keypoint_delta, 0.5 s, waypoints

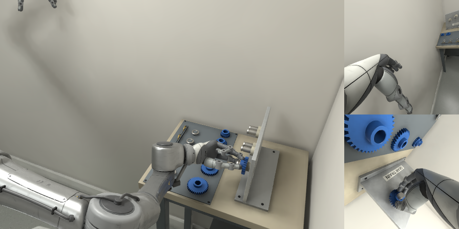R 204 640 634, 92 0 -40, 39 26 88, 25, tips 15 29 134, 26 71 135, 7 71 135, -11 46 60. L -526 307 1158, 0 100 0, -87 0 -50, 104, tips 9 10 133, 25 -112 135, 6 -113 135, -11 -113 131. Base. Camera 758, 0 58 81, 100 0 0

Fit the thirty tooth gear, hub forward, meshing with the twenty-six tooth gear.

R467499515494499487505506512t499494500i499508500m500508500r500498509 L500500499501500501501500501t500500500 B500500500
